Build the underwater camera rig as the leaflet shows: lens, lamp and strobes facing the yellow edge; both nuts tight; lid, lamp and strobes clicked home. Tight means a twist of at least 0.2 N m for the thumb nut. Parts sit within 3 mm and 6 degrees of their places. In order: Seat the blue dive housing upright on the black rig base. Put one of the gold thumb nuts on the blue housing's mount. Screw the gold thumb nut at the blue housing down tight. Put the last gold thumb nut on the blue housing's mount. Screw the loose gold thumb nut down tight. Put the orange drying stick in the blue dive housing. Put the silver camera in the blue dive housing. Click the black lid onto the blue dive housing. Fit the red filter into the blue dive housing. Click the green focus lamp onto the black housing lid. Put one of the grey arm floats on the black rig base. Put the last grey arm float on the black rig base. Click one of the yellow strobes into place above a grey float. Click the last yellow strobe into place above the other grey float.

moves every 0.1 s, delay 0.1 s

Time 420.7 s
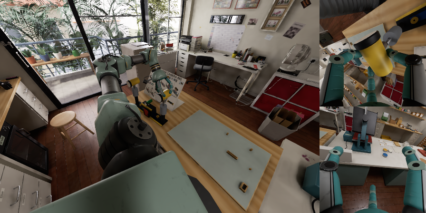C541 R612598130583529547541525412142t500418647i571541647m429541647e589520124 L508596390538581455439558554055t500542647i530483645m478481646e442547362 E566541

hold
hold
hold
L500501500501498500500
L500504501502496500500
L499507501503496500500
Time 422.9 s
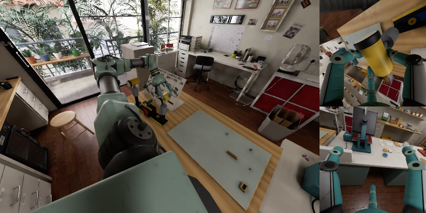C541 R612598130583529547541525412142t500418647i571541647m429541647e590520124 L508604391540582459437557553053t500542646i529484645m479482645e441547361 E566541

L502511497i478527485m524536476
L502513497
L503514496t500454479i462522475m536527469
L503515496
hold
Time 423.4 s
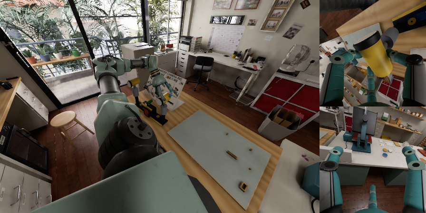C541 R613598130583529547541525412142t500418647i571541647m429541647e590521125 L509605392541582460437557553051t500541645i527482644m481480644e441547362 E566541

L504511495t500458481i474525480m525530475
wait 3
L505511494
L505513494
L505514494
L506515494
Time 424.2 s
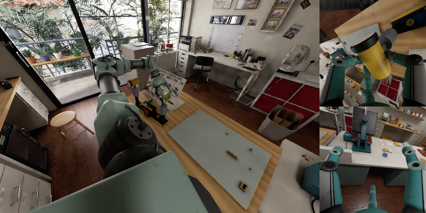C541 R613598130583529547541525412142t500418647i571541647m429541647e590521125 L509606392540583461436555553043t500537643i516478641m491477640e442547362 E566541

hold
Lt500460483i477527483m522532478
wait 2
L505511494
L504508495
L504505495
L503502496
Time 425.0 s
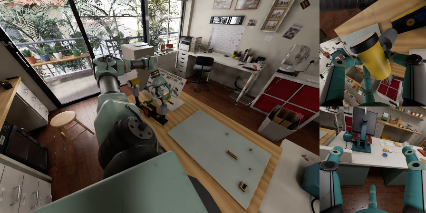C541 R613598130583529547541525412142t500418647i571541647m429541647e590521125 L509606392540583461436556553043t500537643i514477640m492476640e442547362 E566541

L503498496
L502495497
L502495497
hold
hold
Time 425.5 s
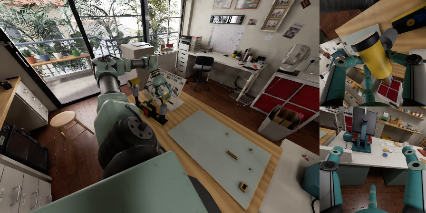C541 R613598130583529547541525412142t500418647i571541647m429541647e590520124 L509606391539583460436555553041t500539645i514480641m493479640e441546361 E566541

hold
L502498497t500466488i482515488m519520483
L502499497t500488497i494507497m506508496
Lt500501500i501500500m499500500
Lt500502500i503500501m497500501
Lt500503500i504499500m496499500
Lt500502500i505498501m495498501
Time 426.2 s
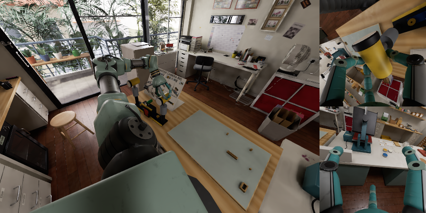C541 R612598130583529547541525412142t500418647i571541647m429541647e590520124 L509605391540582460437556553044t500543645i513479642m493478640e441547361 E566541

Lt500512501i521494504m475493505
Lt500514501i523496504m473494505
Lt500511501i521498503m475496504
L498499499t500501501m485501502
L498498500t500495501i506500501m491502501
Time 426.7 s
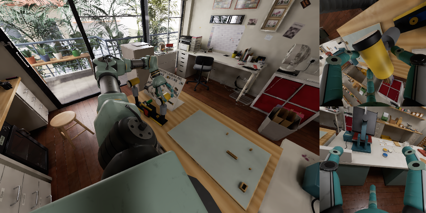C541 R612598130583529547541525412142t500418647i571541647m429541647e589520124 L509606391540582459437557553079t500557646i536475646m467473646e441547361 E566541

L494491503t500492500
L490481508t500494500i502500500m497501500
L485470513
L482462517t500503500i504498500m496499500
L480462521504500502500t500512500i511494500m489494500
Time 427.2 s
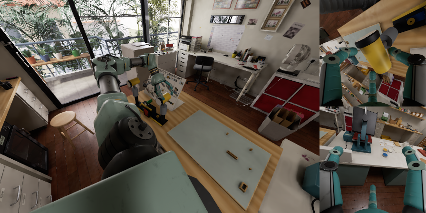C541 R612598130583529547541525412142t500418647i571541647m429541647e589520124 L507601393540582459437557553082t500549647i542475646m458475647e441546361 E566541

L479466524509499504500t500513500i512494500m488493500
L482476524515498506500m491495500e497496498
L484484524519497507500
L487490523522497508500i502499500
L487493523523497508500
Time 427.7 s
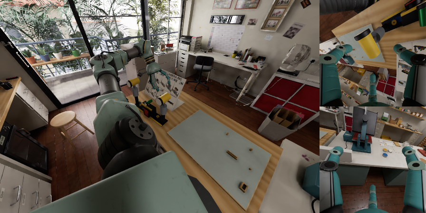C541 R612598130583529547541525412142t500418647i571541647m429541647e589520124 L499590403536589471434546558108t500562647i553469646m446469647e440544361 E566541

L488494522523497508500
L487494522523497508500
L488494522523497508500
L488494523524497509500
L488495523523497508500
